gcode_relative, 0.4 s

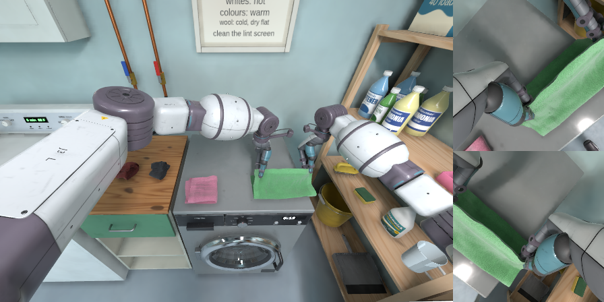R 716 -371 943, -55 -9 -83, 81 15 -56, 0, tips 19 52 153, 36 63 155, 6 69 154. L 698 -155 936, -55 9 -83, -82 14 55, 0, tips 19 -49 153, 31 -64 155, 5 -63 154. Base. Head 0 40. Camera 160 0 1517, 76 0 -64, 0 -100 0

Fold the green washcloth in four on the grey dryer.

T1 G91 G1 X23.7 Y1.0 Z-27.3 A-1.2 B5.2 C-0.1 S0.0
T1 M100 (thumb) -0.4 -1.9 0.7
T1 M100 (index) -0.5 0.5 0.4
T1 M100 (middle) 0.4 0.4 -0.1
T2 G91 G1 X19.0 Y1.1 Z-21.8 A0.9 B5.6 C0.1 S0.0
